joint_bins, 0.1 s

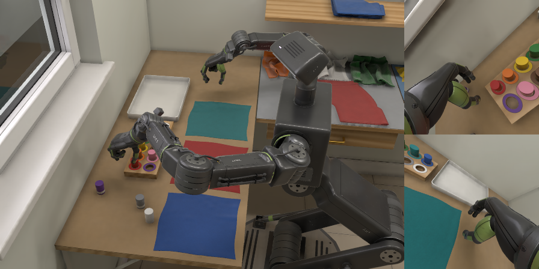R joints 100 91 -83 128 -105 76 -137, 395 -373 124, 1 0 -100, 100 -9 1, 43, tips 15 18 124, 24 76 125, 7 76 125, -10 40 66, -22 39 59. L joints 110 40 -108 96 70 -57 58, 591 160 104, 8 -1 -100, -99 12 -8, 43, tips 15 -18 124, 24 -76 126, 6 -76 125, -10 -40 66, -22 -39 60. Torso joints 223. Base. Camera 52 1250 1141, 19 -76 -62, -97 -23 -1

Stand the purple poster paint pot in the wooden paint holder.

128 128 128 128 128 128 128 116 128 128 128 128 128 128 128 128 128 128 128 128 128 128 128 126 128 127 124 122 126 136 113 128 128 128 128 128 128 128 128 128 128 128 128 128 128 128 128 128 128 128
